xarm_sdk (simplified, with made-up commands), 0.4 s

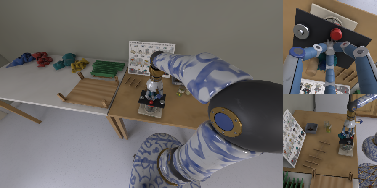R 387 129 157, 0 1 -100, 29 96 1, 16, tips 0 -16 146, 14 8 146, -14 8 146. Base. Camera 16 160 625, 63 7 -77, 11 -99 0
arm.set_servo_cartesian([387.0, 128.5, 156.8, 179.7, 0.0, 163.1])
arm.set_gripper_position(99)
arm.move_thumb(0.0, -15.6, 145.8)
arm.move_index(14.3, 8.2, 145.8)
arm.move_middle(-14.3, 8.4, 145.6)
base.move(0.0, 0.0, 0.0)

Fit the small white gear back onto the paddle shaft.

arm.set_servo_cartesian([386.9, 128.7, 155.7, 179.7, 0.0, 163.1])
arm.set_gripper_position(170)
arm.move_thumb(0.0, -23.8, 145.4)
arm.move_index(20.7, 11.8, 145.7)
arm.move_middle(-20.9, 12.1, 145.7)
base.move(-0.2, 0.1, 0.0)
